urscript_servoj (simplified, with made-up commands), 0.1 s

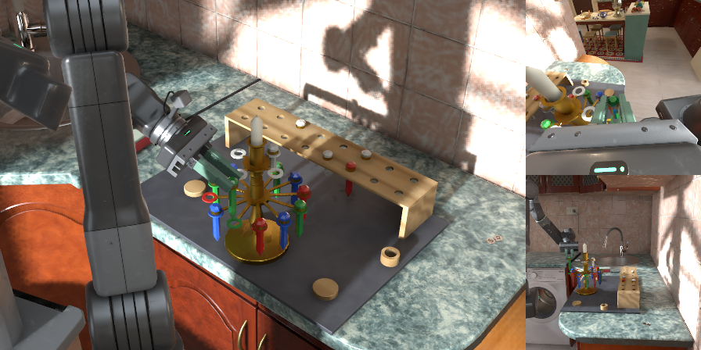R joints -36 24 113 -42 91 149, 373 -17 229, -7 -87 -49, -100 8 0, 20. Torso joints 496. Base. Camera -538 -454 996, 74 30 -60, 38 -92 0
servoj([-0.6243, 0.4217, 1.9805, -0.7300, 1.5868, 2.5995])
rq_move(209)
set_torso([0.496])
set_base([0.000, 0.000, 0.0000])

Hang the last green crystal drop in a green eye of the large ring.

servoj([-0.6235, 0.4257, 1.9910, -0.7332, 1.5657, 2.6219])
rq_move(255)
set_base([0.000, 0.000, -0.0001])
